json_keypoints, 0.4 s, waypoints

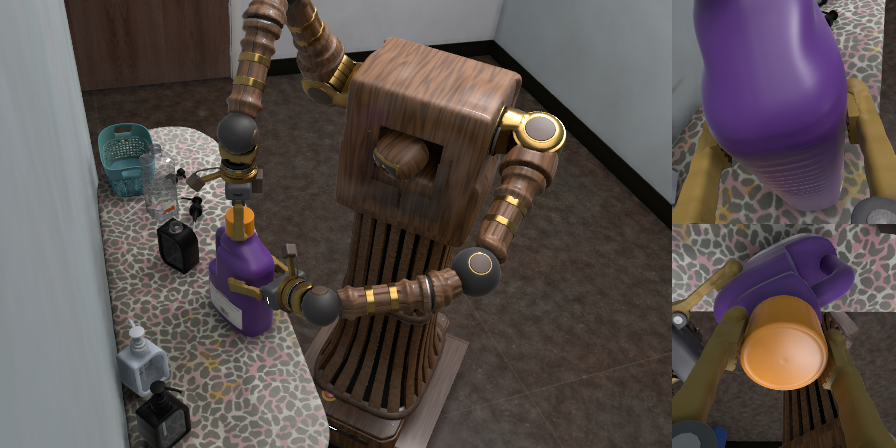R 436 -232 971, 0 0 -100, -86 -50 0, 56. L 452 -189 860, -33 -88 -34, -94 35 0, 86. Camera 1284 305 1858, -70 -27 -66, -43 90 8
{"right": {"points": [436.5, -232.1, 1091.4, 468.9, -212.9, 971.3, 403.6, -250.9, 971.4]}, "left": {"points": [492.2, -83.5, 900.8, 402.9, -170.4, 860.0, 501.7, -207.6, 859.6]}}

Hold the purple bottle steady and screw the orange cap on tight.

{"right": {"points": [436.3, -232.6, 1089.5, 467.1, -221.7, 969.4, 404.8, -243.1, 969.5]}, "left": {"points": [490.6, -83.6, 901.7, 404.7, -171.8, 859.6, 499.3, -206.6, 860.2]}}
